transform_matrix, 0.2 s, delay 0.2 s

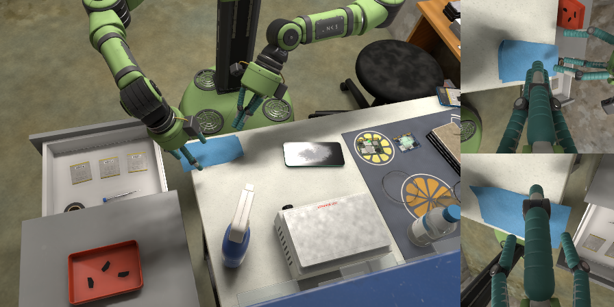R 569 -307 300, 9 39 -91, 66 -71 -24, 72. L 540 -190 350, 48 -54 -69, 46 -51 72, 2. Camera 1010 -369 1051, -48 17 -86, 25 97 5
right matrix: 0.741 0.665 0.093 0.569 0.586 -0.708 0.394 -0.307 0.328 -0.238 -0.914 0.300; gripper: 0.072
left matrix: 0.743 0.463 0.482 0.540 0.669 -0.513 -0.538 -0.190 -0.002 0.722 -0.691 0.350; gripper: 0.002

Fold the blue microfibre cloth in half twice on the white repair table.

right matrix: 0.619 0.781 0.082 0.548 0.576 -0.522 0.629 -0.333 0.534 -0.342 -0.773 0.302
left matrix: 0.743 0.464 0.482 0.540 0.669 -0.514 -0.537 -0.189 -0.001 0.722 -0.692 0.350; gripper: 0.000
